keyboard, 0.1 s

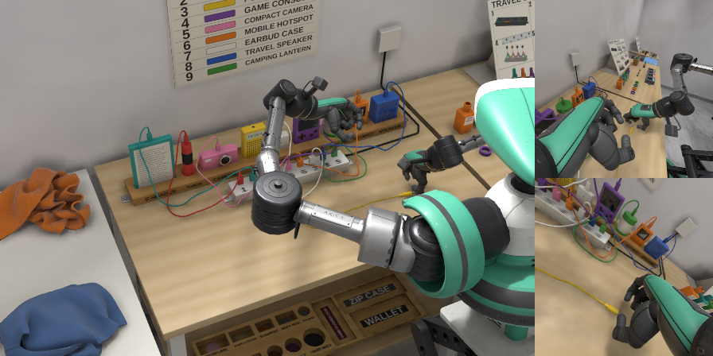R 376 1290 1392, -1 100 0, -29 0 96, 14, tips 17 26 107, 17 67 108, 6 44 74, -10 40 66, -21 39 60. L 219 1098 1358, 63 68 -37, -51 1 -86, 12, tips 17 -28 106, 18 -66 108, 6 -43 75, -10 -40 67, -21 -39 60. Base. Camera 1324, 0 67 74, 100 -1 0

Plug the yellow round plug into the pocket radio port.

R> f9 e1
